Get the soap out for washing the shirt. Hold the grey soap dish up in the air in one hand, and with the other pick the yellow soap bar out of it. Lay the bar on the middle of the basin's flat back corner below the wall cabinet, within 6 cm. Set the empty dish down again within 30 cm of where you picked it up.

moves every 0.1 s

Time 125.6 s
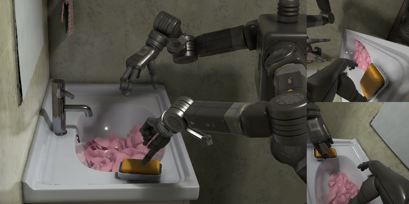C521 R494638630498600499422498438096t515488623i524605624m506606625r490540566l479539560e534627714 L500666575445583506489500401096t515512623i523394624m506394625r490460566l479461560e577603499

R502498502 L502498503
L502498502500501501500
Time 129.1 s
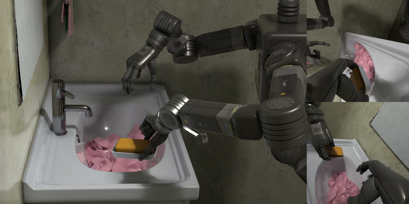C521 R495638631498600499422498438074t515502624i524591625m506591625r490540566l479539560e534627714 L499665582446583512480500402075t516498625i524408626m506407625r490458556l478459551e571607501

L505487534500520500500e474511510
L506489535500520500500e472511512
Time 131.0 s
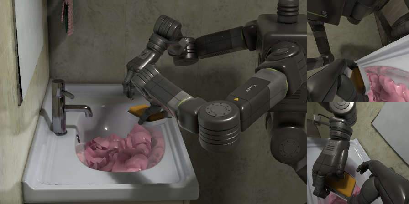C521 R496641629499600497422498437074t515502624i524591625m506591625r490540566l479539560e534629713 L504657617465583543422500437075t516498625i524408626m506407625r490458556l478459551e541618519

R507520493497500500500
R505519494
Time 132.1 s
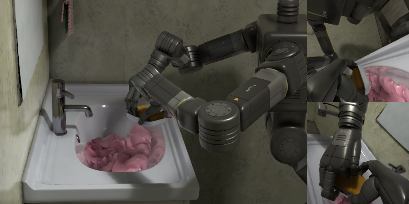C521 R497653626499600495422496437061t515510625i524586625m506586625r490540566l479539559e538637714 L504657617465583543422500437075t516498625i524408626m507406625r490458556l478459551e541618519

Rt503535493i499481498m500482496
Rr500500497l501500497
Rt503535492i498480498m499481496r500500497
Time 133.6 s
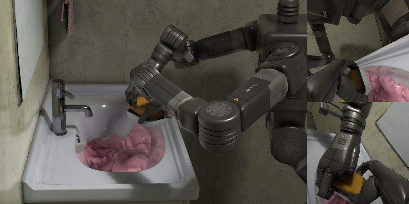C521 R496646628490599505423496437059t515510624i523584625m506584625r490542556l478542551e535631711 L504656617465583543422500437075t515498624i524408626m506407625r490458556l478459551e541618519

R486489521499503499500e500491513
R485487521498506499500
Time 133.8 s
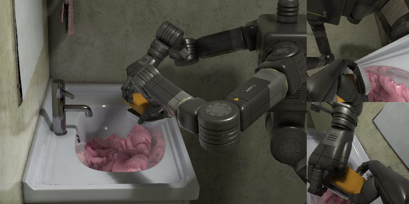C521 R492645632491600505421496439059t515510624i523584625m506584625r490542556l478542551e535630714 L504657617465583543422500437075t515498624i524409625m506407625r490457556l478459551e541618519

R486485520497508498500
R489486516497507498500
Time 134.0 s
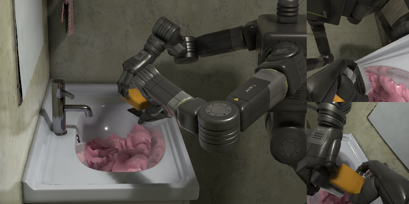C521 R489642636493600503418496444059t515510624i523584625m506584625r490542556l478542551e535628716 L504657617465583543422500437075t515498624i524409625m506407625r490457556l478459551e541618519

R492490512498505499500
R496494507499503500500
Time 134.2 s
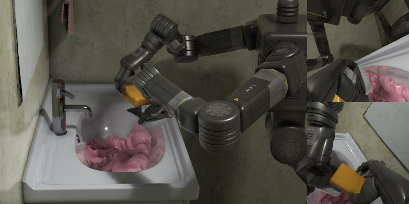C521 R488640638494600502416496446059t515510624i523584625m506584625r490542556l478542551e535627717 L504656617465583543422500437075t515498624i524409625m506407625r490457556l478459551e541618519

Le499497500
R501498501
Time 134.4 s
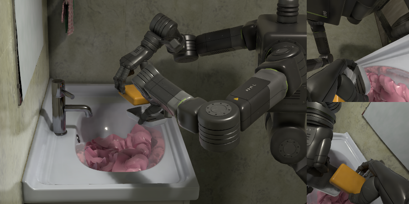C521 R487640638494600502415496447059t515510624i523584625m506584625r490542556l478542551e535627717 L504657617465583543422500437075t515498624i524409625m506407625r490457556l478459551e541618518

hold
hold
R500499504500502500500 L501499499500499500500
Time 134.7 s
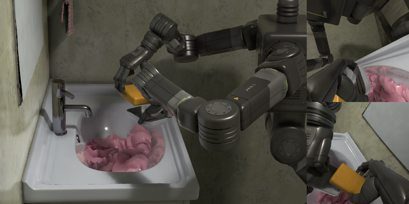C521 R487640638494600502416496447059t515510624i523584625m506584625r490542556l478542551e535627717 L504656617465583543422500437075t515498624i524409625m506407625r490457556l478459551e541617518

R499500508500504500500 L501500498
R497502514499507500500 L500500496500497500500
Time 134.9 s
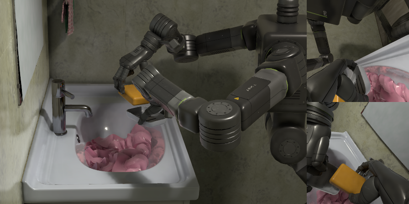C521 R487640639494600503414496449059t515510624i523584625m506584625r490542556l478542551e535627718 L504657616464583543423500436075t515498624i524409625m506407625r490457556l478459551e542617518

R494504520499510500500 L500500495500496500500
R491505527499514500500 L500501492500495500500
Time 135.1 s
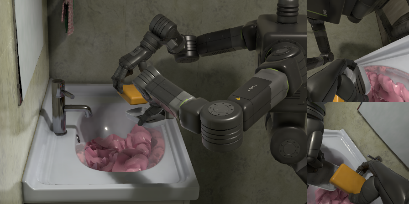C521 R486642643494600502411496455059t515510624i523584625m506584625r490542556l478542551e536628720 L504657615463583542425500434075t515498624i524409625m506407625r490457556l478459551e543617517

R490506532499517500500 L500502489500494500500
R489507534498519500500 L498502486500491500500
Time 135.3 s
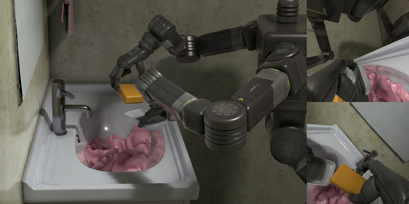C521 R483643649494600502406495465059t515510624i523584625m506584625r490542556l478542551e538629723 L504658613462583540427500431075t515498624i524409625m506407625r490457556l478459551e545617515

R489508535499519501500 L498502485500490500500
R487508535499519501500 L498503483500489500500
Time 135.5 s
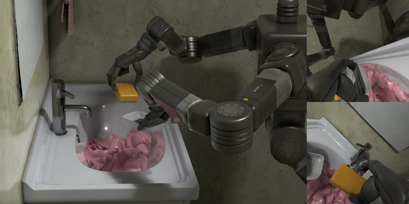C521 R480645656494600502402495479059t515510624i523584625m506584625r490542556l478542551e540631725 L503658609459583538433500426075t515498624i524409625m506407625r490457556l478459551e548616513

R486508535499519501500 L498504482500489500500
R485508535499519501500 L498504481500489501500
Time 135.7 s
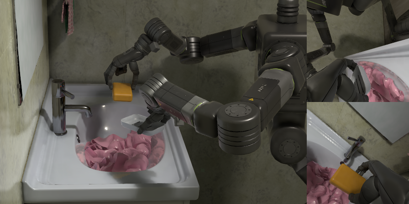C521 R477647663494600502400494492059t515510624i523584625m506584625r490542556l478542551e541632727 L502659605456583534439500421075t515498624i524409625m506407625r490457556l478459551e552615510

R484508535499519501500e506500508 L498503481500489500500
R483509535499519501500e504499507 L498503482500489500500
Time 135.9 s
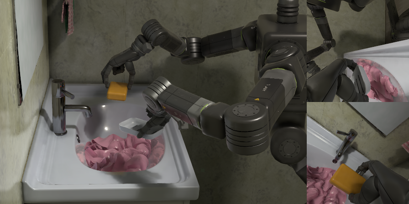C521 R474649670494600502400494505059t515510624i523584625m506584625r490542556l478542551e543632729 L502660601453583531445500416075t515498624i524409625m506407625r490457556l478459551e556613508

R481509535499519501500t501536492i499481498m500482497r500501500 L498503482500488500500
R480510534499519501500 L498504482500489500500
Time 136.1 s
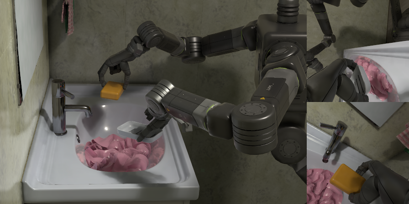C521 R470652677494600502402494519059t515510624i523584625m506584625r490542556l478542551e543632730 L501661597451583527452500412075t515498624i524409625m506407625r490457556l478459551e559612506

R479509534499519501500 L497503481500489500500
R478510535499519501500 L498504481500489500500
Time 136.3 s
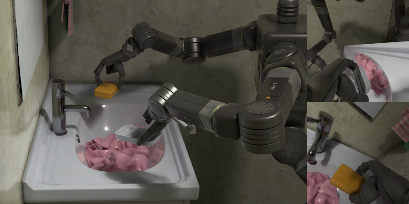C521 R465654684494600502406493532059t514511624i524584625m506585625r490543556l478542551e543632730 L500662593449583523459501409075t515498624i524409625m506407625r490457556l478459551e563611504

R478509534500518502500 L498504482500488500500
R477510534500519502500 L498505482500488500500
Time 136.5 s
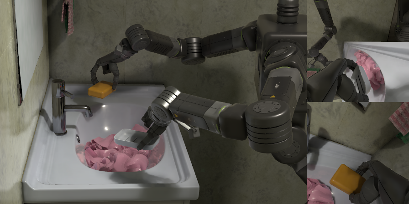C521 R460656691493600502411493544059t514511624i524584625m506585625r490543556l478542551e543633729 L500663589448583519467501406075t515498624i524409625m506407625r490457556l478459551e566609502

R477510534500519502500t504535492 L498505482499489500500
R477511534500519502500 L499506482499489500500
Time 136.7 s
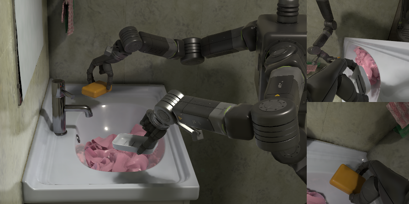C521 R455659697493600503418492556059t514511624i524584625m506585625r490543556l478542551e542632727 L499665585446583514475500403075t515498624i524409625m506407625r490457556l478459551e569608501

R477512534500518502500 L500506482500489501500
R478513531499516502500 L501507484500490501500
